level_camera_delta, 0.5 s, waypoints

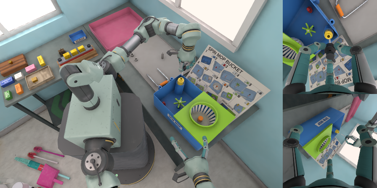R 148 730 155, -10 53 85, 8 -84 53, 142, tips 0 -82 147, 71 41 147, -71 41 147. L 189 714 592, 1 100 1, -45 0 89, 24, tips 0 20 146, 17 -10 146, -17 -10 146. Base. Camera 984, -7 86 51, 100 8 0

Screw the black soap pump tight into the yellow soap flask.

R500500500 L501540494501496503487t500486493i483511490m517511490 B500500500
